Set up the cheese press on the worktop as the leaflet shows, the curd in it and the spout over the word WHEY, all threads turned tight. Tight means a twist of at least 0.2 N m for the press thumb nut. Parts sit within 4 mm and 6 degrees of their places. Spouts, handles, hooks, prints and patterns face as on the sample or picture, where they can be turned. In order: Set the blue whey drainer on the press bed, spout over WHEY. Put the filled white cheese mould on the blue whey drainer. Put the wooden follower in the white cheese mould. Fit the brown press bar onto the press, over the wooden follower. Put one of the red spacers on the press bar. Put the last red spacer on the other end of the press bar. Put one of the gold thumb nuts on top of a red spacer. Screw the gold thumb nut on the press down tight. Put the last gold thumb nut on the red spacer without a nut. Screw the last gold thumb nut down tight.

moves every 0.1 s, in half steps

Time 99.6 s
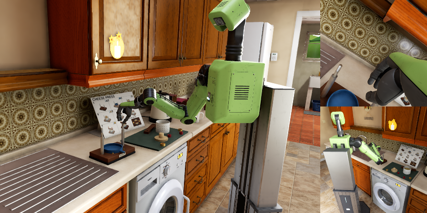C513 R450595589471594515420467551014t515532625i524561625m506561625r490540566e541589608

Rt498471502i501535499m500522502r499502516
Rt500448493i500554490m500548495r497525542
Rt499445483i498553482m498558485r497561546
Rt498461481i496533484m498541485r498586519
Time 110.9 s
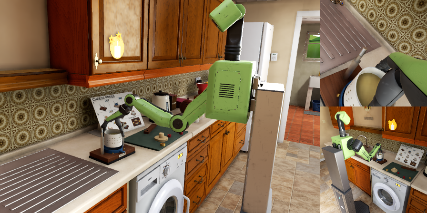C513 R437617591501600499401501513096t515489623i521606624m504600626r488596622e527590569

R497514501499502497500
R499512502
R502512501t499535504i499480505m501487500
R502514501
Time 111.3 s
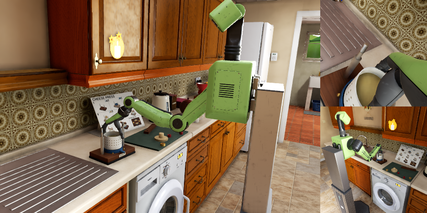C513 R437620592502600499401502514096t515489623i521606624m504600626r488596622e527590569

R502514501
R502512501500502500500
hold
R502500501
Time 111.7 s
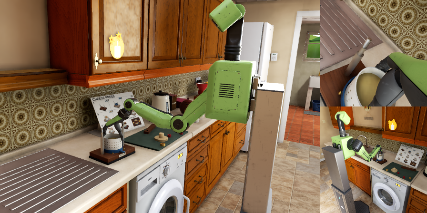C513 R437623592502600499401502515096t515489623i521606624m504600626r488596622e528590569

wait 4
R500500500t500517504i499490503m500493500r500499500
Rt500501500i500499500m500499500r500499500
Rt500499499i500502499m500502500r500502500
Rt500500499i500503498m500503500r500503500
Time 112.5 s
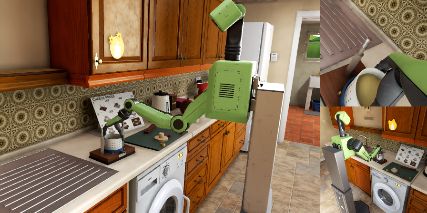C513 R437623592502600499401502515096t515486622i521607624m504601626r488597622e528590569

R503498499500500500500i500503498r500503500
hold
R501494498i500503498
R500484500i500504497
